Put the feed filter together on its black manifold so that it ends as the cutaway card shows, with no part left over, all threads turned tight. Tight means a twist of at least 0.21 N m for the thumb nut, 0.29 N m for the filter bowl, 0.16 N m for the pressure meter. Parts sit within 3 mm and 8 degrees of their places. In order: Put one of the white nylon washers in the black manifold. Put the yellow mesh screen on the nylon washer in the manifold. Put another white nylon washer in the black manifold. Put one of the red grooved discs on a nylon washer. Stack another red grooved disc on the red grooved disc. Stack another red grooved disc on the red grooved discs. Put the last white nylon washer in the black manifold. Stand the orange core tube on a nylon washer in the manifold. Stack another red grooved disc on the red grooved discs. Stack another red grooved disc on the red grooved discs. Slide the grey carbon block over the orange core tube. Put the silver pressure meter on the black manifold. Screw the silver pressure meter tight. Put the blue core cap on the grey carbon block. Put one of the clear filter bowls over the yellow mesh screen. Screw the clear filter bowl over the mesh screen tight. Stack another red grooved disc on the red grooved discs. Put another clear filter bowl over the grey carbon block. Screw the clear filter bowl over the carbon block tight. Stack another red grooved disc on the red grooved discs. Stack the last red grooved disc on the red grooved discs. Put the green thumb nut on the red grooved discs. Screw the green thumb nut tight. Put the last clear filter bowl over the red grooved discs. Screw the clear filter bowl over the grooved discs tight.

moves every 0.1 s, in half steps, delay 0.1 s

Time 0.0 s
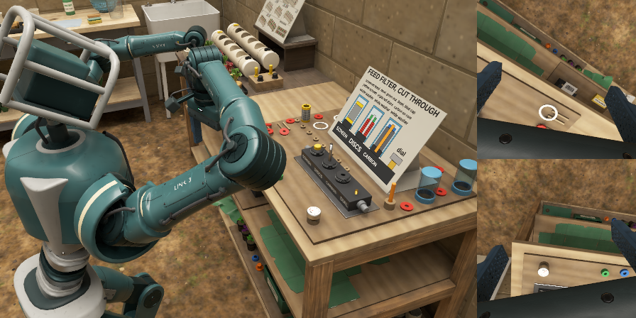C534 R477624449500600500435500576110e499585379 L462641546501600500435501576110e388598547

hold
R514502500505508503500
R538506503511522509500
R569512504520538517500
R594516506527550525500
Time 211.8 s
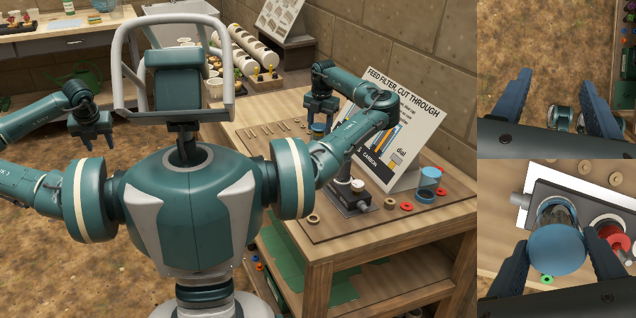C534 R560670547500600500560500420056e583616475 L389651500496594534599500512051e337616432

R495502497500596500500
R495502497500576500500
R497500498500566500500
R499502497499562502500
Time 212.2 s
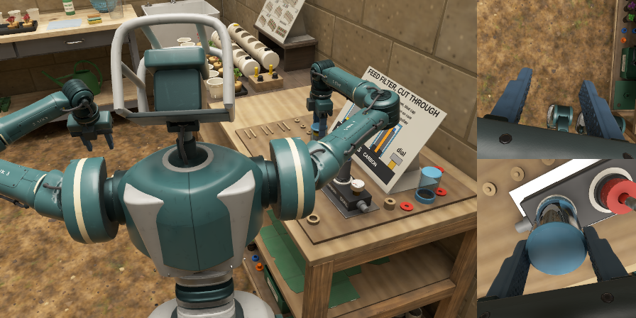C534 R559670547501600500496500400057e583616475 L389651500496594534599500512051e337616432

R499500497499544502500
hold
hold
hold
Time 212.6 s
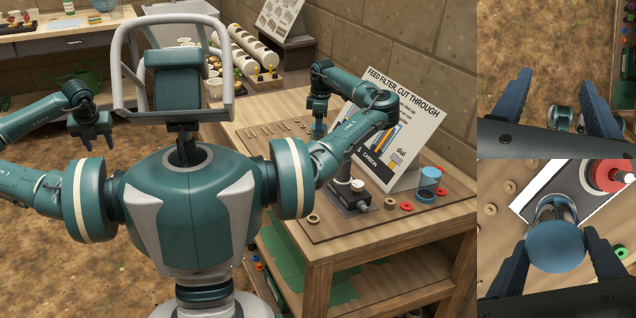C534 R559670547500600500479500402056e583616475 L389651500496594534599500512051e337616432

R500500500500500500500
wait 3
R501500498500500500512
hold
hold
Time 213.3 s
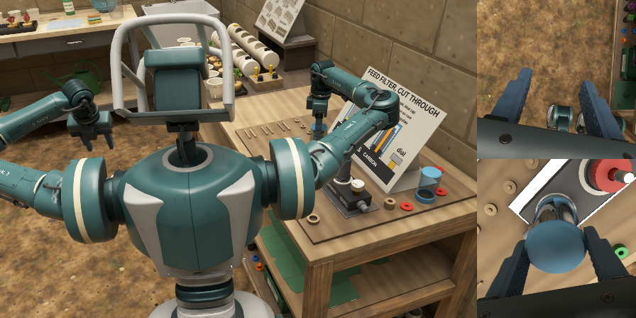C534 R559670546500600500479500402066e583616475 L389651500496594534599500512051e337616432

hold
hold
hold
R500474500500504500500
R501448498
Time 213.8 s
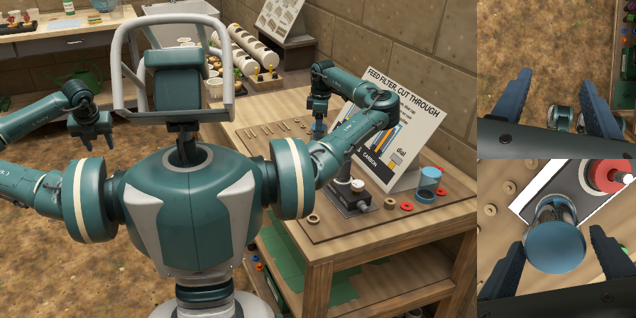C534 R559668546500600500478500402068e583615475 L389651500496594534599500512051e337616432

R494416494
R487402487501496498500
R477404480503472495500
R468420472506444490500
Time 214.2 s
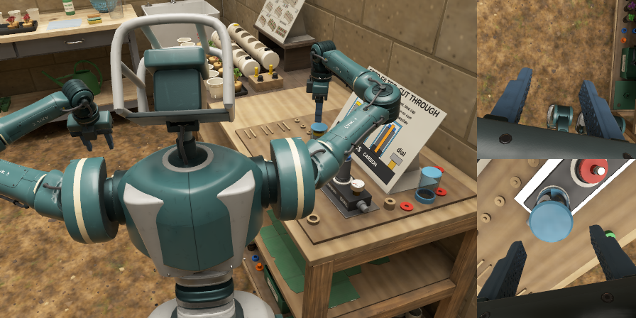C534 R556649544501600502485502401068e582610474 L389651500496594534599500512051e337616432

R458440466510424488500
R451454459513418487500e513484475
R440474449513418487500e516488472
R433492442511416486500
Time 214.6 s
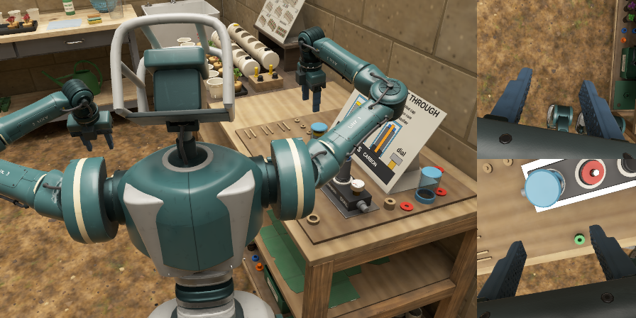C534 R546639535507599513541509409068e584606469 L389651500496594534599500512051e337616432

R438508448510416488500
R447516456510416488500
R453524462510418488500
R451528461512418489500
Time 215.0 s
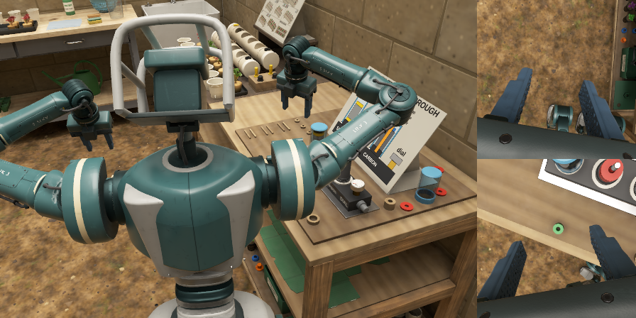C534 R533643524505596527590507458068e588609465 L389651500496594534599500512051e337616432

R453530462512422489500
R454532464509428489500
R462528471507442493500e506506490
R474522478506460494500
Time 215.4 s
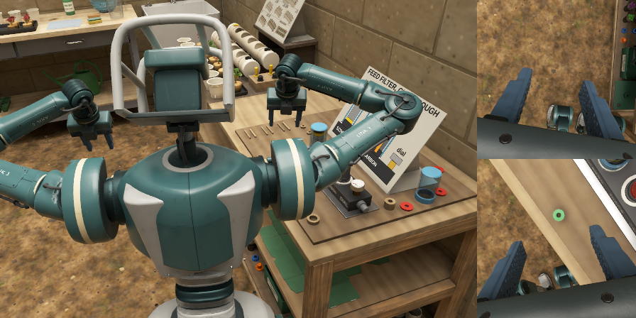C534 R525649518498594533600502501068e590612463 L389651500496594534599500512051e337616432

R486510489504478498500
R496504495
hold
R500500500
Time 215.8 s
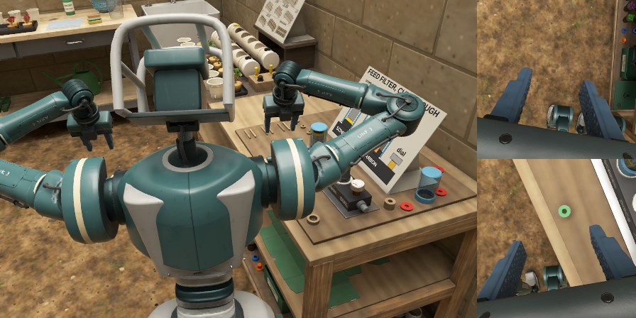C534 R523650517495594535599501511068e591613462 L389651500496594534599500512051e337616432

hold
hold
hold
R499500502
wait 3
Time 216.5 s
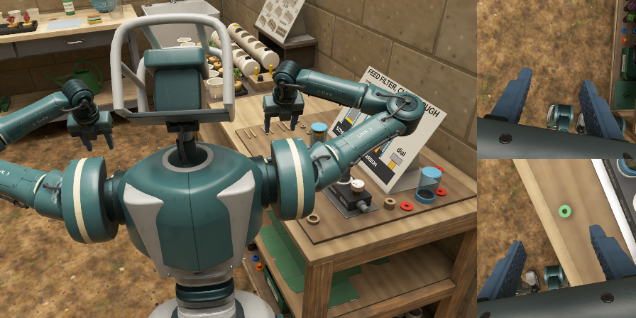C534 R523650517495594535599501510068e591613462 L389651500496594534599500512051e337616432

B501500496
B502502484
B505503466
B507504449
B509505438
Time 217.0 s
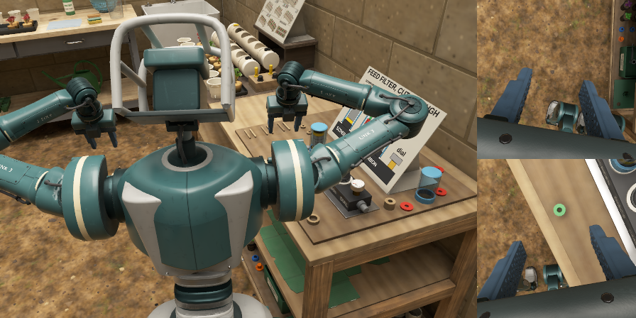C534 R531650513499594535600501502068e594613453 L396651509499594534600500504051e338616446

B510506433
B510506433
B509505439
B507504450
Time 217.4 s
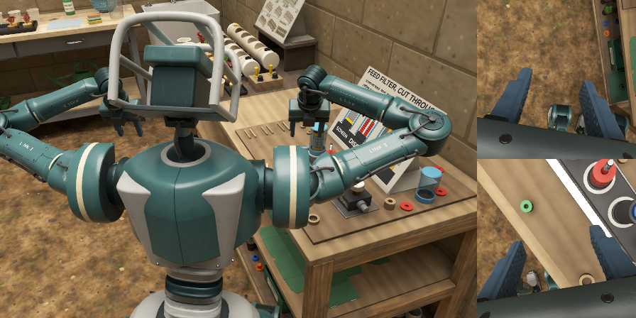C534 R546650505504594535599501485068e597613432 L412651523505594534599500487051e345616474

B505503467
B502501485
hold
hold
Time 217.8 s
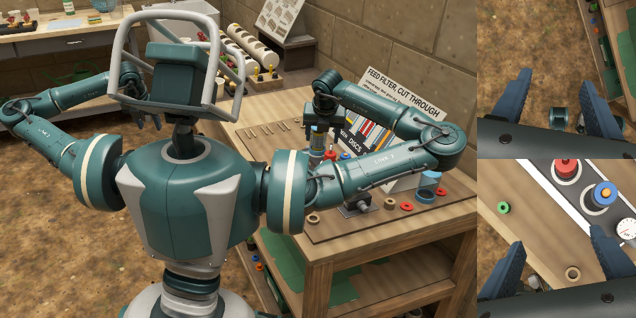C534 R553650500507594534597501476068e598613425 L421652529507594533598500478051e349616482

hold
hold
R523512494499508502485
R549524486496520502500
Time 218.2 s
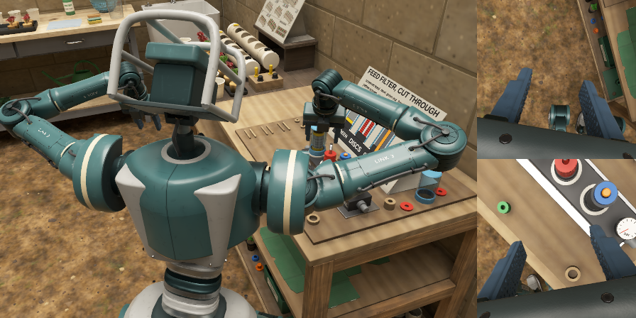C534 R553650500507594534597501476068e598614424 L421651529507594533598500479051e349616482

R580538480495532504500
R597546475493538503500
R609554471492542505500
R614556471492544505500
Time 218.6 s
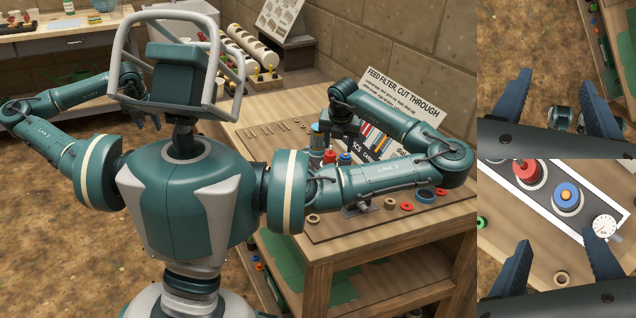C534 R570659495512595528589502454053e600622414 L421651529507594533598500479051e349616482

R614556471492546505500
R615556469492546505500
R615556469492546505500
R610556469491544503500
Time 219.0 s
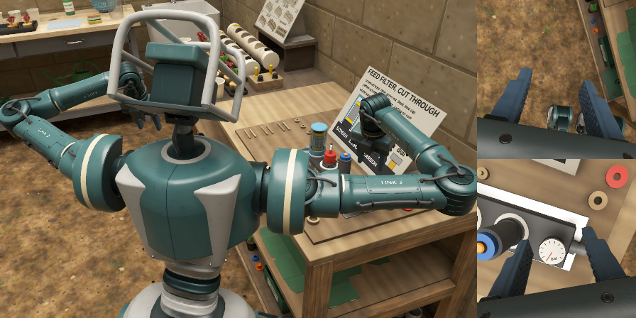C534 R597672488515597517566503425053e600629404 L421651529507594533598500479051e349616482

R604560472491544503500
R592564476493542503500
R563558483496526502500
R534548491
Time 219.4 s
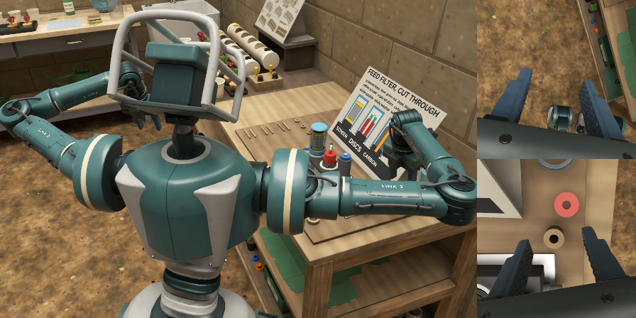C534 R616685482515599507543500410053e600631403 L421651529507594533598500479051e349616482

R513528499
R503510499501500498500
hold
hold
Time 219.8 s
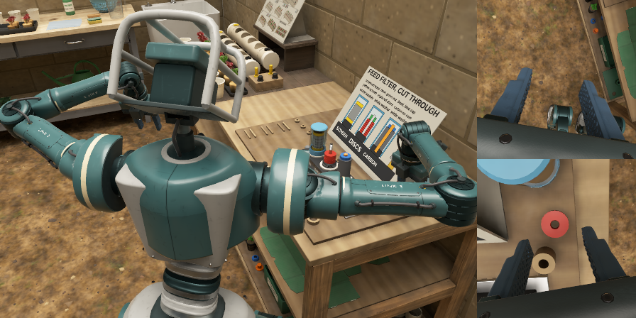C534 R617689482516598507543500410053e600631403 L421651529507594533598500479051e349616482

hold
hold
R502518504
R506536506
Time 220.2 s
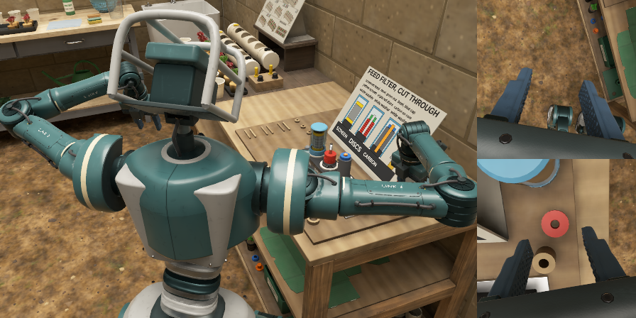C534 R618691483516598508543500410053e600631403 L421651529507594533598500479051e349616482

R506544506
R506542506
R505536503
R505530503
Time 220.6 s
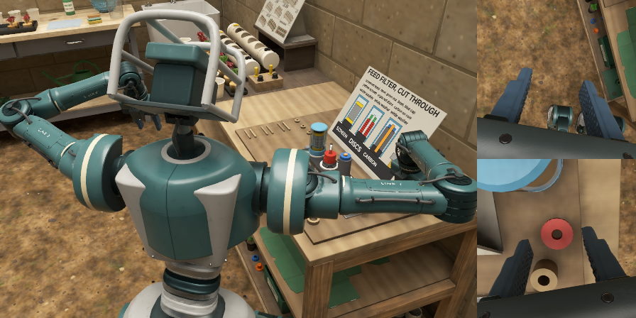C534 R619699484516598507543500410053e600631406 L421651529507594533598500479051e349616482

R503526502
R503524502
hold
R500504500
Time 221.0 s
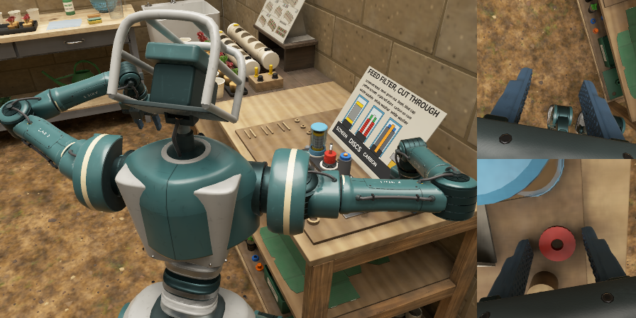C534 R620703484516598507543500410053e601631407 L421651529507594533598500479051e349616482

hold
hold
R500500500499500502476
hold
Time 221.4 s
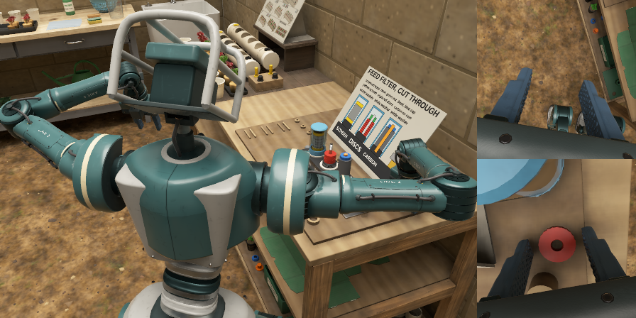C534 R619703484516599507543500410048e601631407 L421651529507594533598500479051e349616482

hold
hold
hold
hold
R500500500500500500493
R500500500500500500504
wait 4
R494478506
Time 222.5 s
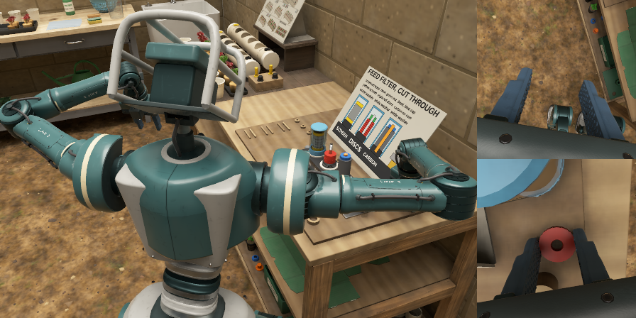C534 R619703484515599507543500410036e601631407 L421651529507594533598500479051e349616482

R487454513
R468434527
R451424542500500500500
R439416554
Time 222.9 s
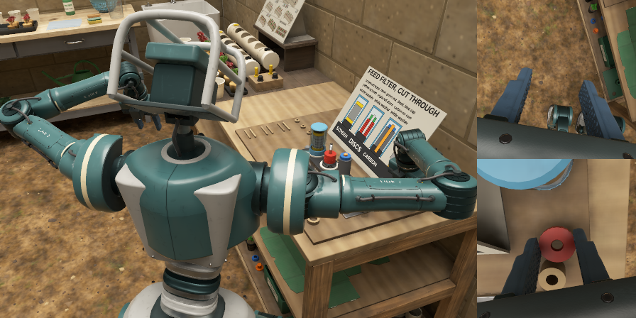C534 R615693488515599507543500410036e601629410 L421651529507594533598500479051e349616482

R433414557
R432416558e495464559
R430422560
R424428566
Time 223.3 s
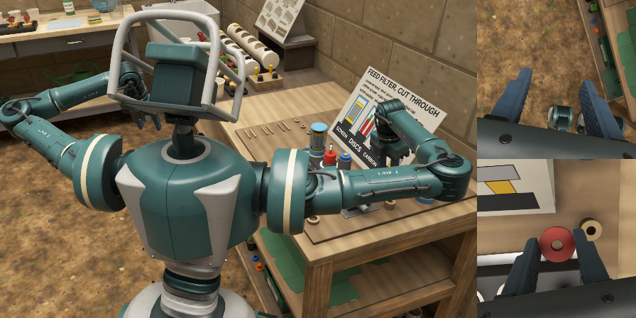C534 R601675500516598507543500410036e600623422 L421651529507594533598500479051e349616482

R418440568
R415452573
R412466574
R412484574
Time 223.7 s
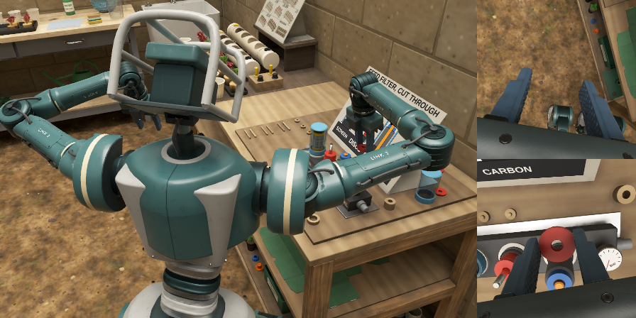C534 R584663514516599507543500410036e595616441 L421651529507594533598500479051e349616482

R419500567e460482577
R441516548502500501500e470490554
R465526528e483500530
R487522513
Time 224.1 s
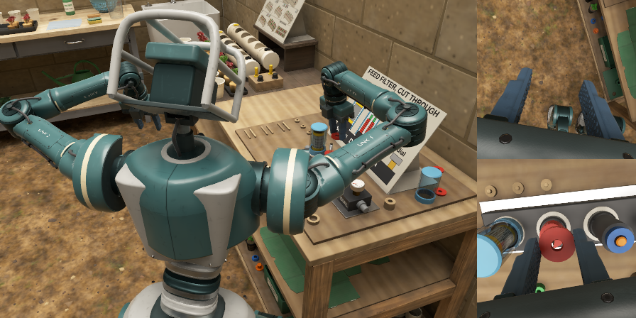C534 R569663526516598507543500410036e588614453 L421651529507594533598500479051e349616482

hold
hold
hold
hold
hold
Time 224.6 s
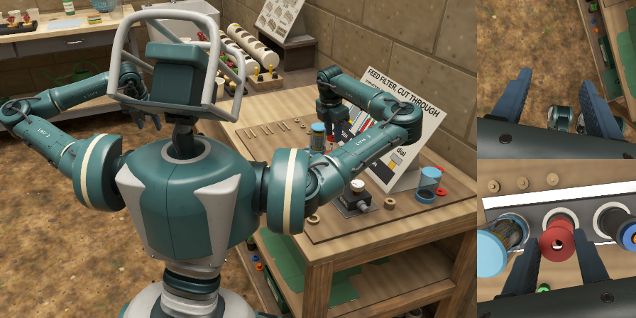C534 R568665527516598508543500410036e588614453 L421651529507594533598500479051e349616482

hold
R501500498
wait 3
R497506498
R493512496
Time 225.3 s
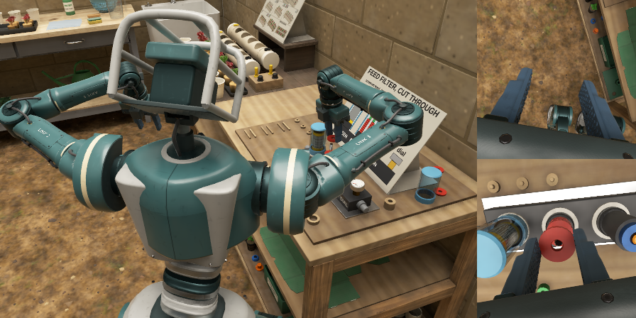C534 R568666527516598508543500410036e588614453 L421651529507594533598500479051e349616482

R495518497
R497520498
R498526499
R500532500
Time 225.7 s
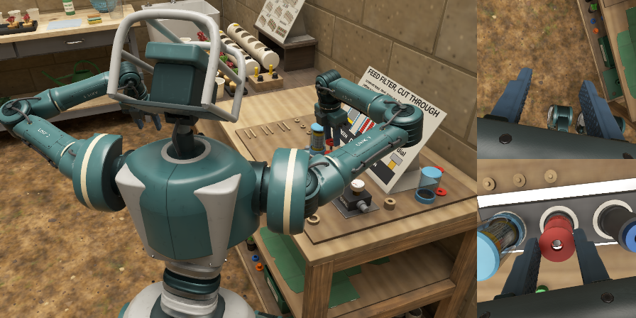C534 R567670527516598508543500410036e589616453 L421651529507594533598500479051e349616482

R500536500
R500536500
R498530499
R500524500
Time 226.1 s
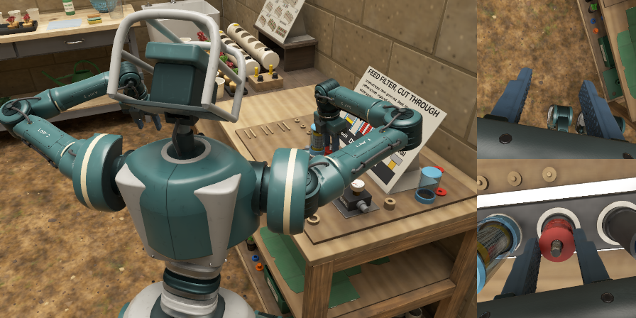C534 R567677527516598508543500410036e589619454 L421651529507594533598500479051e349616482

hold
R500504500
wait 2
R500502500499500502514
hold
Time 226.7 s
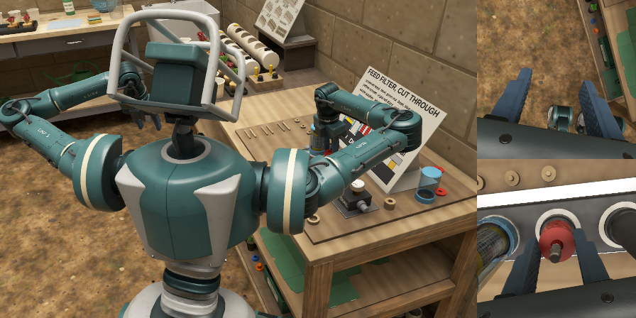C534 R567679527515599507543500410043e589619454 L421651529507594533598500479051e349616482

R500502500500500500500
hold
hold
hold
R503472499500500500522
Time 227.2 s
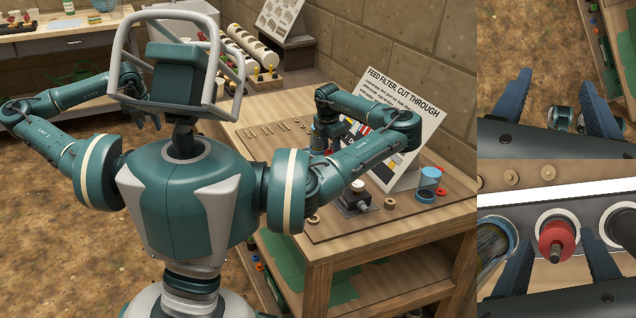C534 R567679527515599507543500410050e589620454 L421651529507594533598500479051e349616482

R508444495500498500500
R522418484500490500500
R541408469497476501500
R560410455494454501500
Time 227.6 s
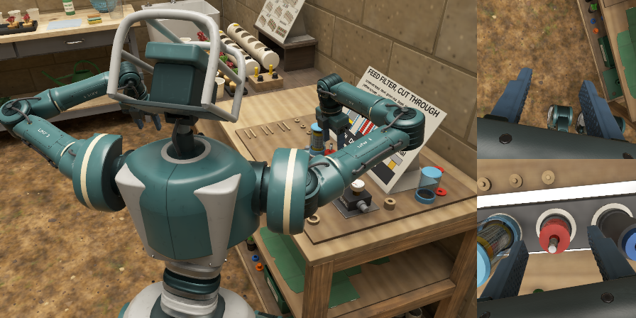C534 R570666524515599508547500412072e591615449 L421651529507594533598500479051e349616482

R577424443493438500500
R593440434493432500500e529498421
R601456432493430500500e524502425
R608472436491430499500
